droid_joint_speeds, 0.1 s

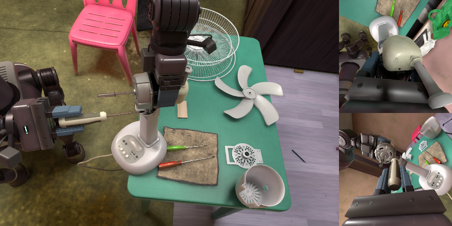R joints 66 5 -68 81 10 -7 96, 520 327 1027, 21 98 -5, 62 -17 -76, 25. L joints 64 102 -72 103 107 -59 91, 531 517 1054, 20 -14 -97, 96 -19 22, 74. Torso joints 246. Camera 788 368 1447, -42 30 -86, 43 90 10

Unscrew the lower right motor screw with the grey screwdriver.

[0.03, -0.08, 0.00, -0.11, 0.01, 0.03, -0.01, 1.00, 0.00, 0.00, 0.00, 0.00, 0.00, 0.00, -0.01, 0.31, 0.000]
